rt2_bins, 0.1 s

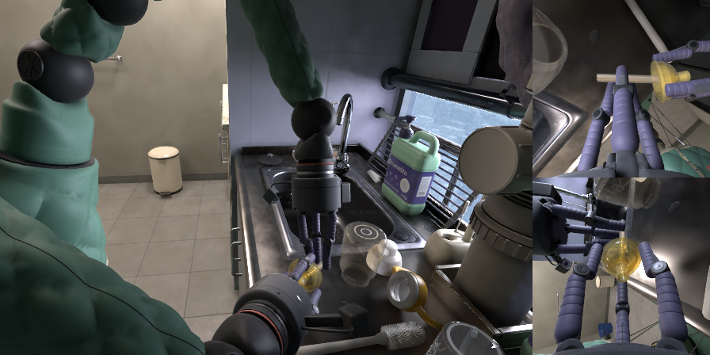R 517 387 98, -38 86 -34, 81 12 -58, 51. L 501 444 88, 35 -21 -91, 61 -69 39, 18. Camera 719 134 428, -68 58 -44, 64 77 3

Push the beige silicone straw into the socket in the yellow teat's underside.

0 128 128 128 128 128 128 133 125 126 127 123 130 140 254
